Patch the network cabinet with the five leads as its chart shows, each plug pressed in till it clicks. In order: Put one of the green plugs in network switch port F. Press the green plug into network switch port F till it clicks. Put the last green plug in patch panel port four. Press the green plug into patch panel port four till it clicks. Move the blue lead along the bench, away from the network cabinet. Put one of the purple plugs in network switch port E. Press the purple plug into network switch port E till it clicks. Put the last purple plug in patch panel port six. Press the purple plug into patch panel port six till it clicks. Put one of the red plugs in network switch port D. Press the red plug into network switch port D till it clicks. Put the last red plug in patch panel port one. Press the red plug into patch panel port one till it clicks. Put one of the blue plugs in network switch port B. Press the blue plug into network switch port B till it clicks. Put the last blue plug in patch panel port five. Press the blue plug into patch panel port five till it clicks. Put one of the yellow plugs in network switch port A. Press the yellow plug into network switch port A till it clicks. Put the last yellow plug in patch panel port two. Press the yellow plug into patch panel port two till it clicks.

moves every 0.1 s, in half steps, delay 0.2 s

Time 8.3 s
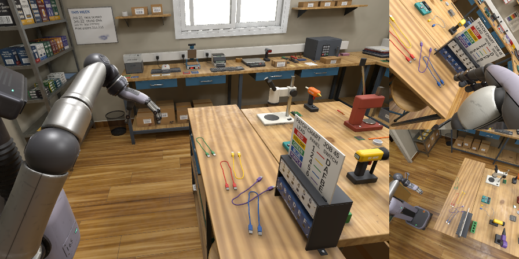C528 R456578418500600500600500507081t513490603i518589604m503590605r489590602e431558343

hold
R500494500
R500480500e500482500
R500462500e500464500
R498444501e498448501
R498438501e497444503
R498440501e498444501
R500452500e503446497
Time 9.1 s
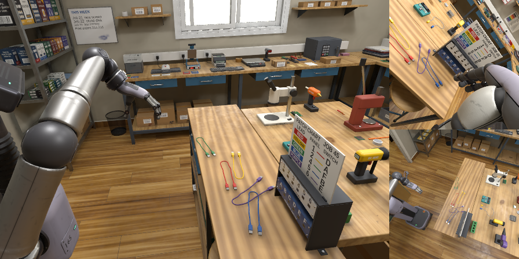C528 R456573418500600500600500507081t513490603i518589604m503590605r489590602e431553343

R500470500e505460496
hold
hold
hold
hold
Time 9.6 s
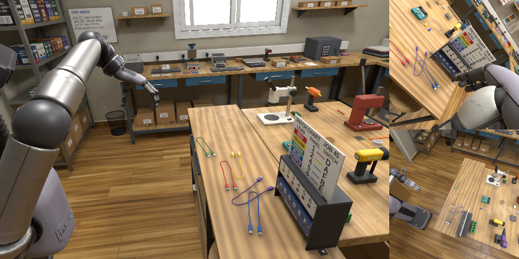C528 R456564418500600500600500507081t513490603i518589604m503590605r489590602e431544343

B501503500
B503509500
R501500502 B505517501
B508524501
B510532501
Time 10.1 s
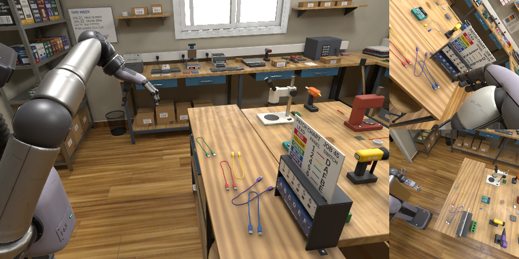C528 R456564419500600500600500507081t513490603i518589604m503590605r489590602e432544344

B513539501
B515546502
B517552503
B518557503
B519561502
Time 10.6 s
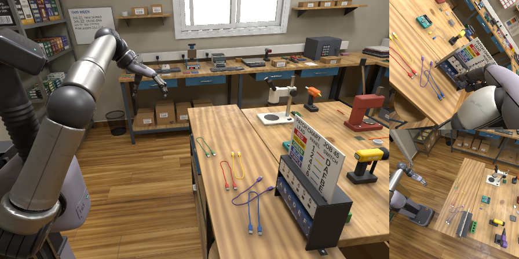C528 R461564439500600500600500508081t513490603i518589604m503590605r489590602e436544362

B521565502
B522569503
B523571503
B523572503
B523573503
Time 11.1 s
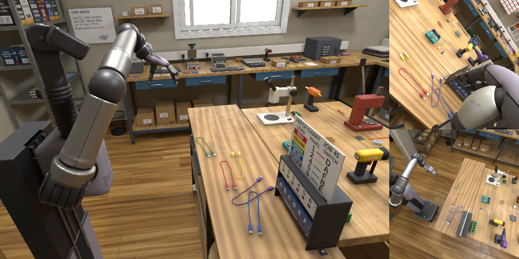C528 R468564473500600500600500509081t513490603i518589604m503590605r489590602e444544395

B523573503
B523571503
B522569503
B521566503
B520563502
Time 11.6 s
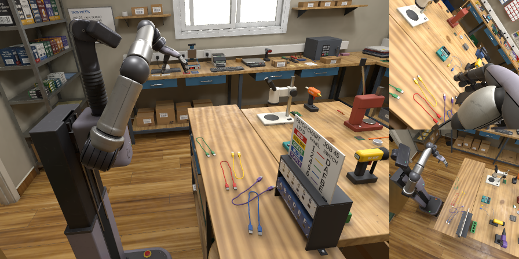C528 R476564512500600500599500510081t513490603i518589604m503590605r489590602e452544433

B519558502
B518554502
B516548502
B513541502
B511534502
